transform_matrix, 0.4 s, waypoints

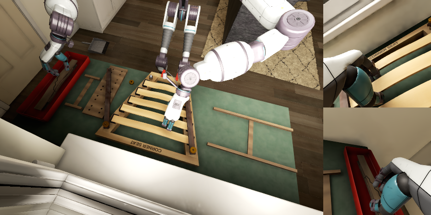R 688 -555 114, 1 -1 -100, 67 -75 1, 34, tips 22 31 153, 33 85 154, 9 85 154. L 822 78 59, 2 -6 -100, -100 6 -2, 32, tips 21 -31 153, 34 -83 155, 9 -84 154. Base. Camera 1154 87 789, -47 -7 -88, -21 98 3
right matrix: 0.746 0.666 0.007 0.688 0.666 -0.746 -0.011 -0.555 -0.002 0.013 -1.000 0.114; gripper: 0.034; thumb: 0.022 0.031 0.153; index: 0.033 0.085 0.154; middle: 0.009 0.085 0.154
left matrix: -0.065 -0.998 0.017 0.822 -0.996 0.064 -0.064 0.078 0.063 -0.021 -0.998 0.059; gripper: 0.032; thumb: 0.021 -0.031 0.153; index: 0.034 -0.083 0.155; middle: 0.009 -0.084 0.154
base: 0.000 0.000 0.000

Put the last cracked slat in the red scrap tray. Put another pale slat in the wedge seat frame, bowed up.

right matrix: 0.499 0.867 0.005 0.673 0.867 -0.499 0.000 -0.530 0.002 0.004 -1.000 0.116; index: 0.033 0.086 0.154
left matrix: -0.056 -0.998 0.006 0.822 -0.997 0.056 -0.060 0.077 0.060 -0.009 -0.998 0.056; gripper: 0.036; thumb: 0.021 -0.029 0.153; index: 0.033 -0.084 0.155; middle: 0.009 -0.086 0.154
